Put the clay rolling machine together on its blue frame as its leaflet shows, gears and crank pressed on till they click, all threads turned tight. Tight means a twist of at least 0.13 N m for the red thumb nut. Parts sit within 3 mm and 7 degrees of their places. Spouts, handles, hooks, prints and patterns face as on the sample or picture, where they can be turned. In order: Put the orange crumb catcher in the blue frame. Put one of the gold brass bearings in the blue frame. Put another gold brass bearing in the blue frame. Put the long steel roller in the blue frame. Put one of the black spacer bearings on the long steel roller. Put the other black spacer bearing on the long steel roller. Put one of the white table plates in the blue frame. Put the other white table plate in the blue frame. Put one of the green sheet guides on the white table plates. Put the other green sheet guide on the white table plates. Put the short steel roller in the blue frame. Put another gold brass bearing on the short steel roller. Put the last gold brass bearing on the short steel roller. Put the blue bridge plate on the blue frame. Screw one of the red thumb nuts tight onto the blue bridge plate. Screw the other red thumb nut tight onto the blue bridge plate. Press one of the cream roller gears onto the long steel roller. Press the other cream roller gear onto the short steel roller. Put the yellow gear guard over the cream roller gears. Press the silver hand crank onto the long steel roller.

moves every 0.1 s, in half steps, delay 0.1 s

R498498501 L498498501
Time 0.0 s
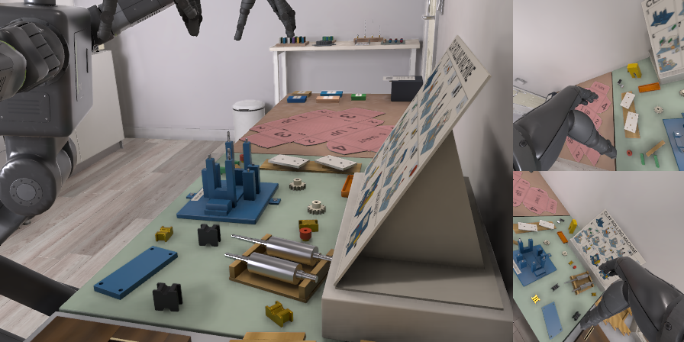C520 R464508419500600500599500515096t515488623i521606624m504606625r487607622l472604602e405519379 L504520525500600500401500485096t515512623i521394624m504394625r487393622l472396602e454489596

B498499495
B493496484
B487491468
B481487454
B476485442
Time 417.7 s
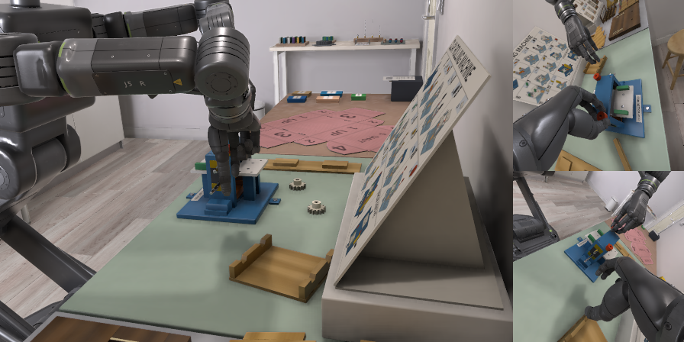C520 R486568433500600500502500600065t515507624i524587625m506586625r490540566l479539559e413518416 L483565497500600499470501595009t525465624i526437626m505446623r491459558l479460552e470510599

Lt499501500i500498500m500498500
L494496499t498501500i500498500m500497500
Lt498503500i500496500m500495500
Lt494508500i499494500m500487501r500500503l500501502
Lt491509499i499496499m501486501r500500504l501502503
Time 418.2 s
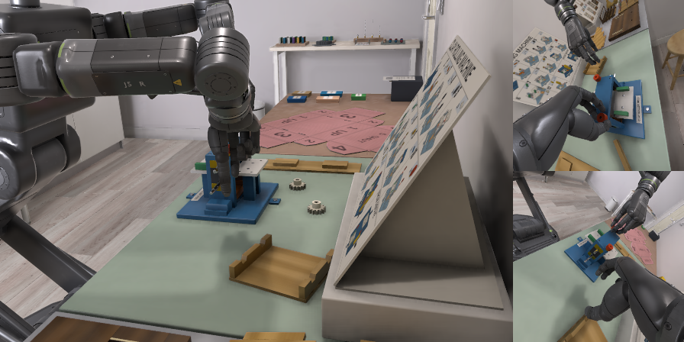C520 R485568433500600500502500600065t515507624i524587625m506586625r490540566l479539559e413518416 L483565496500600499471501596019t523470624i526432626m505440623r491460559l478460553e470510598

Lt493506500i498499500m502489502r500501503l501502503
Lt496502500i499500499m501497501r500500502l501501503
Li499501500m501501501r500500502l500500502
Lt499499500m500502500
Lr500500502l500500501
Ll500500501
Lr499500502
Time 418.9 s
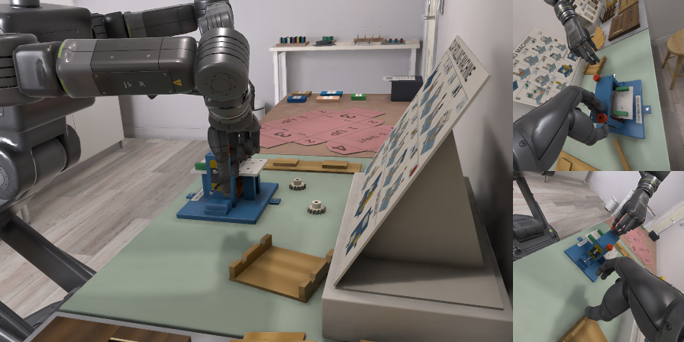C520 R485568433500600500502500600065t515507624i524587625m506586625r490540566l479539559e413518416 L483565496500600500471500596029t515475624i524431626m506431625r490461565l479462559e470510598

Lr499499501l500499501
hold
L498498501500492500500
L498498501500478500500
L497498502500462500500
L498498504500446500500
L497498502500434500500
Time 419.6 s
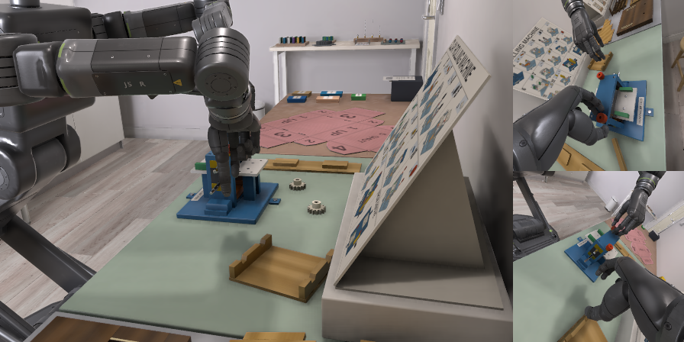C520 R485568433500600500502500600065t515507624i524587625m506586625r490540566l479539559e413518416 L483565497500600500451500587029t515475624i524431626m506431625r490460566l479461559e470508596

L496498501500426500500e501478456
L498496501500426500500
L498496501500432500500
L498498501500446500500
L497498502500462500500
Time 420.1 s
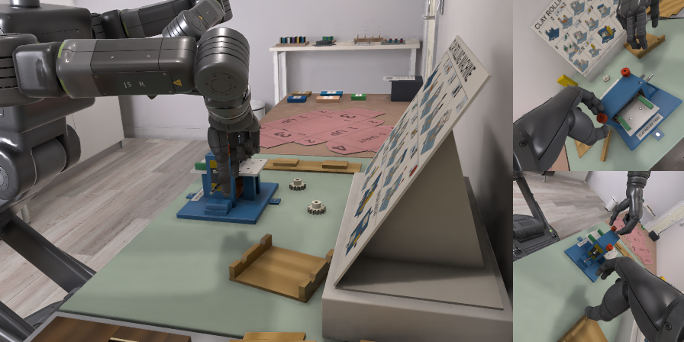C520 R485568433500600500502500600065t515507624i524587625m506586625r490540566l479539559e413518416 L482565497500600500408500540029t515475624i524431626m506431625r490460566l479461559e470504584

L498498504500480500500
L498498504500492500500
hold
L498498501
Li500502500m500501500
Lt500496500i500506500m500505500
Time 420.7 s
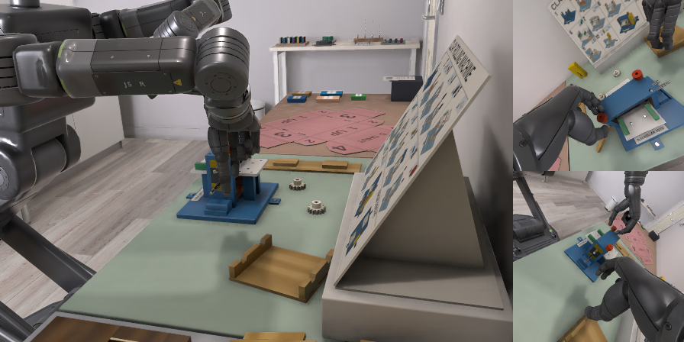C520 R485568433500600500502500600065t515507624i524587625m506586625r490540566l479539559e413518416 L482565497500600500404500527029t515475624i524431626m506431625r490460566l479461559e470504582

hold
Lt500496500i500506500m500505500
Lt500496500i500506500m500505500
Lt499496500i500506500m500505500
Li500501499m500505500
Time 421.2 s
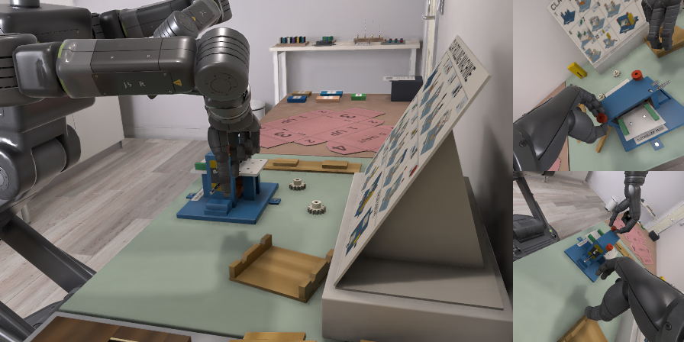C520 R485568433500600500502500600065t515507624i524587625m506586625r490540566l479539559e413518416 L482565497500600500404500527017t516470624i524438626m506438625r490460566l479461559e470504582

L497498502500502500500t500501500m500505500
L497498502500526500500t500498499i499505498m500501499e500498520
L500498503500562500500t501487496i498511497m500505497r500500499l500500499
L500498503500582500500t502478493i498515496m499510495r500500497l501500497
L498498504500588500500t502472489i497517494m499512494e499516560
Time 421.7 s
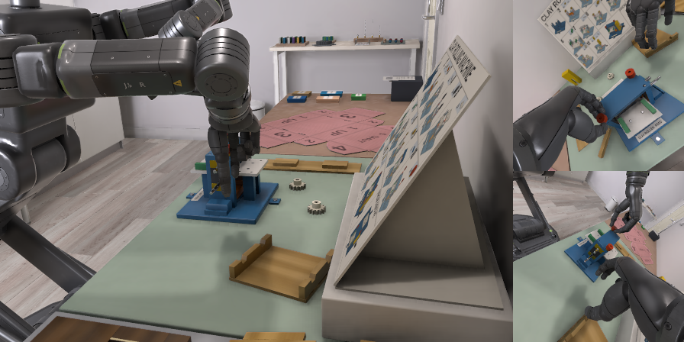C520 R485569433500600500502500600065t515507624i524587625m506586625r490540566l479539559e413518416 L483565497500600501416499555013t516469624i524439626m506442625r490460565l478461559e470506591

L498498501498584501500i497519493m499510495r500500497
L497498500497580500500t499475490i496519493m500508496r500500497l501499498e498508530
L497496500497564500500t497475490l501500498
L497496500499534498500t494476490i495520492m501505497r500500497l500500498
Li495521492m501504498r500499497l500500498
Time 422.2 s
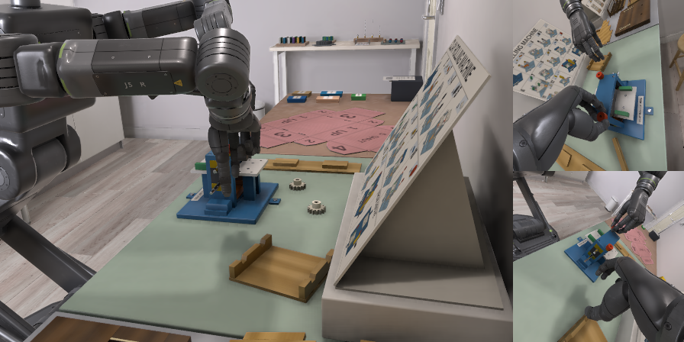C520 R486569433500600500502500600065t515507624i524587625m506586625r490540566l479539559e413518416 L483565497500600500469500595008t523465624i525438627m505447623r490460561l479460555e470508598

Lt491476490l500500498
hold
Lt494487496i497512496m500501499r500500499
Lt499499500i500501500m500500499r500501501l500500501
Lt500501500i500499500m500499500
L494496499t500501500i500499500m500498500r500500501
Lt499502499i500498499m500497500
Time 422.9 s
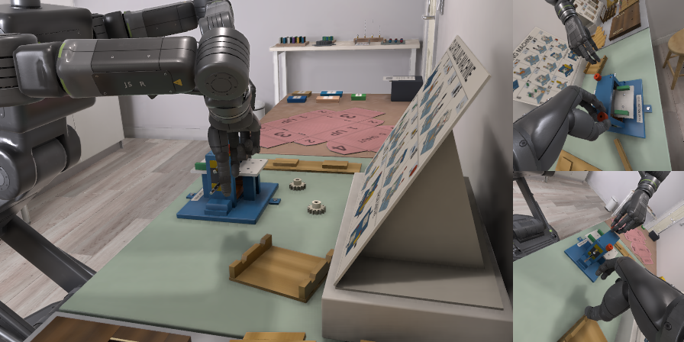C520 R486568433500600500502500600065t515507624i524587625m506586625r490540566l479539559e413518416 L483565497500600499470501595011t525467624i525436627m505446623r490460559l478460554e470508598

Lt499502500m500496500
Lt495509500i500492499m501487501r500500502l500500502
Lt493509501i499494500m501484502r500500504l500500504
Lt493506501i499497500m502485502r500500504
Lt495501501m501495501r500500504l501500503
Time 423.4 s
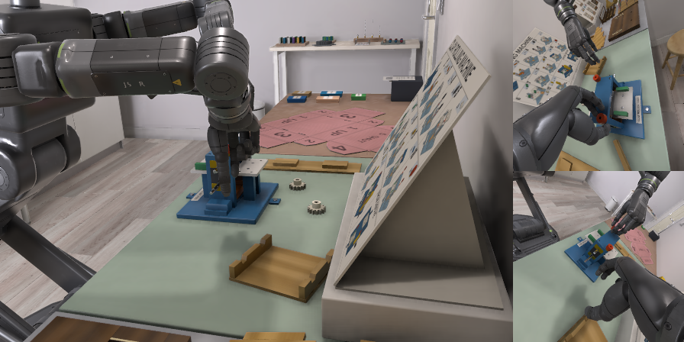C520 R485568433500600500502500600065t515507624i524587625m506586625r490540566l479539559e413518416 L482565496500600500471501596031t518476624i525429626m506430625r490460563l478461557e470508598

Lt497499500i499501499m500501500
Lr500500502l500500501
Li499501500l500500501
Lr500500501
hold
Lt500495500i500505500m500504500
Li500506500
